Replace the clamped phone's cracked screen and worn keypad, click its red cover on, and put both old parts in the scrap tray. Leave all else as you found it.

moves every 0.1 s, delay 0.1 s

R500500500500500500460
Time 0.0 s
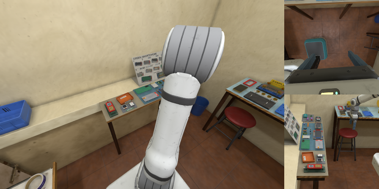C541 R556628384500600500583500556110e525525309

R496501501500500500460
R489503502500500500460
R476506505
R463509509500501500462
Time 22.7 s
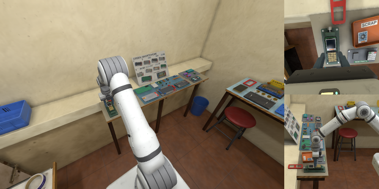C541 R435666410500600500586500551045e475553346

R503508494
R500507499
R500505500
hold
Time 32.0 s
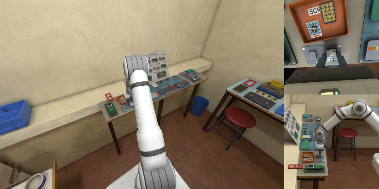C541 R478678424500600500586500552036e495557357

hold
R500493500
R498486499
R487479495
R474478488
R460483483
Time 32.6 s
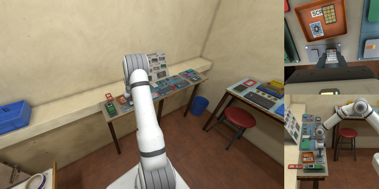C541 R476673423500600500586500552036e495554355

R451490478
R447495477
R446496477
R449497478
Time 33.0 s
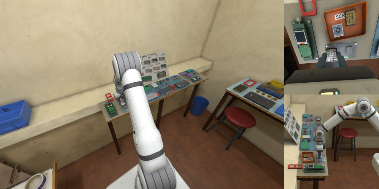C541 R455668414500600500586500552036e484551348

R454498480500501500500
R467504485
R481510491
R493511497
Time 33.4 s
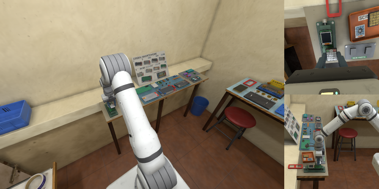C541 R439668407501600500586499551036e476552345

R498508500
hold
hold
hold
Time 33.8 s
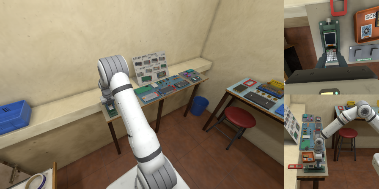C541 R437671407500600500586500551036e475553346

R501502499
R501505499500499500500
R501506499
R501505500
hold
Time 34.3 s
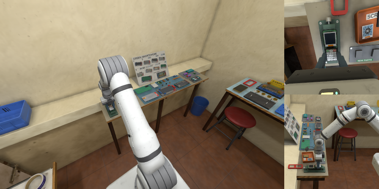C541 R438673406500600500586500552036e475554346

hold
R500501500500500500510
hold
hold
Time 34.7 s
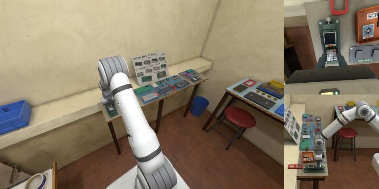C541 R438673406500600499586500552038e475554347

hold
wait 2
R501495500
R500489503
R495486514
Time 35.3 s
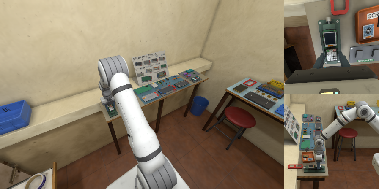C541 R438673406500600500586500552046e475554346

R490488528500500500514
R485496541
R483503549
R482507551
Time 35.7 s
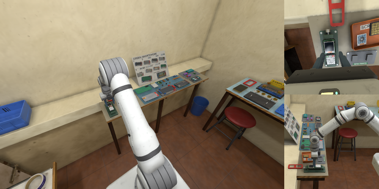C541 R434668416500600500586500552052e474558350

R482507552
R482507551
R483507549
R486510540
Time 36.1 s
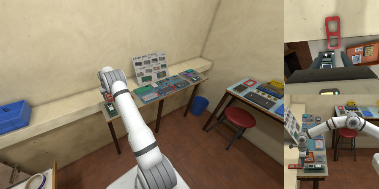C541 R426671439500600499586500552060e469585365

R490511528
R495511514
R498509505
R499506501
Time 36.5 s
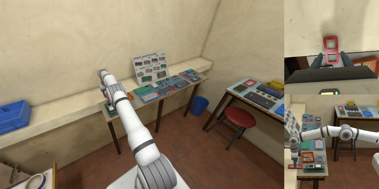C541 R423676449500600499586500552060e467601369

R499504500
hold
hold
hold
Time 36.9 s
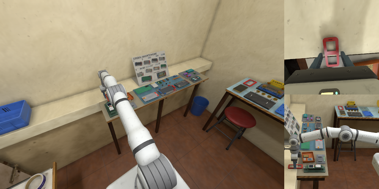C541 R423678449500600500586500552060e467602369

hold
R500504500
R500508500
R500509500
R500505500
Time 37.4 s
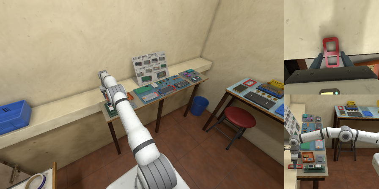C541 R422679449500600500586500552060e467603369

hold
hold
R500500500500501500460
R500500500500501500460
R501500500500500500460
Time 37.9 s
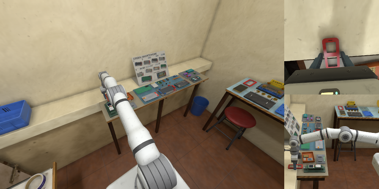C541 R422680449500600500586500551060e467603369

R501500500500499500460
R500500500500500500460
R500500499500500500490
R500500499500500500490
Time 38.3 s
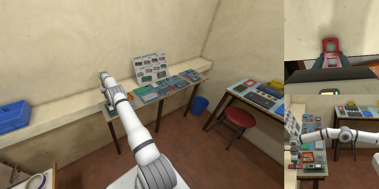C541 R423681449500600500586500551049e467604370

R500500500500500500490
hold
R500500500
hold
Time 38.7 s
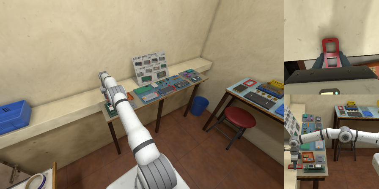C541 R422681449500600500586500551049e467604369

hold
hold
R500493500
R500484499
R501468497
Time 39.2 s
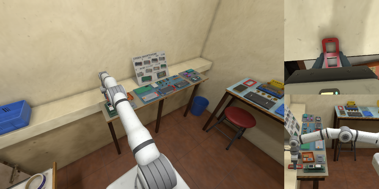C541 R423680449500600500586500551049e467603369

R502459493
R506467481
R510484468
R514494458
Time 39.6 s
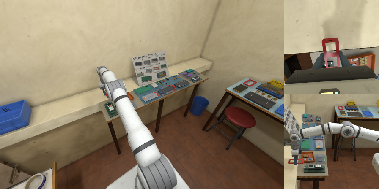C541 R424667444500600500586500551049e469583364

R516496451
R518498446
R517499444
R515501451
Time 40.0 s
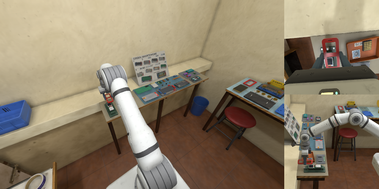C541 R430665424500600500586500551049e473561352

R511507466
R507512482
R503512493
R500508498
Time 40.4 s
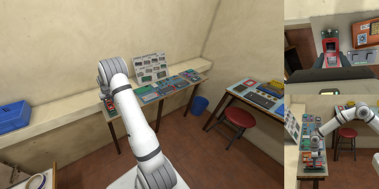C541 R434668413500600500586500551049e474556348

R500503499
R500501500
hold
hold
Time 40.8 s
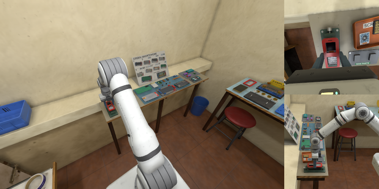C541 R434670412500600500586500551049e474556348

R500504500
R500508500
R500511500
R500511500
